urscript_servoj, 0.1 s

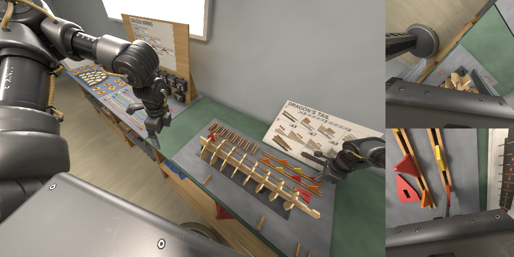R joints 80 35 -126 43 -53 23 -141, 601 -503 52, 0 0 -100, 94 -34 0, 5. L joints 121 40 -113 135 -72 15 101, 401 260 323, 0 0 -100, 99 16 0, 110. Torso joints 886. Base. Camera 125 27 731, 63 23 -74, 34 -94 0
servoj([1.3990, 0.6048, -2.2019, 0.7441, -0.9263, 0.4008, -2.4674]) # right
rq_move(242) # right
servoj([2.1055, 0.7054, -1.9720, 2.3485, -1.2587, 0.2582, 1.7631]) # left
rq_move(0) # left
set_torso([0.886])
set_base([0.000, 0.000, 0.0000])

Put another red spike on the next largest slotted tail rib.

servoj([1.4280, 0.6235, -2.1962, 0.7859, -0.9459, 0.3846, -2.4628]) # right
rq_move(254) # right
servoj([2.1058, 0.7058, -1.9719, 2.3501, -1.2586, 0.2578, 1.7642]) # left
set_base([0.000, 0.000, -0.0001])
